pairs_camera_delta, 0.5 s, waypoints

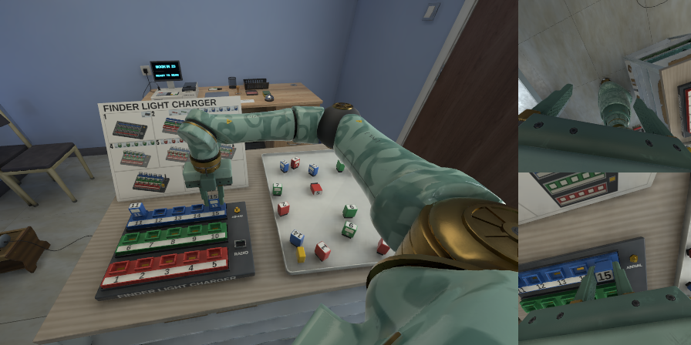R -124 77 545, -1 78 62, 99 -9 13, 29. L -473 271 42, 0 78 62, 44 -56 70, 110. Base. Head -44 39. Camera 469, 0 -78 -62

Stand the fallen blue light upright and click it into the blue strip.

R: position x=+0 y=-3 z=-2 rotation rx=-0.2 ry=+0.1 rz=-0.2 grip=-10 | L: position x=+0 y=-1 z=+1 | base forward=+0 left=+0 turn_left=+0.0
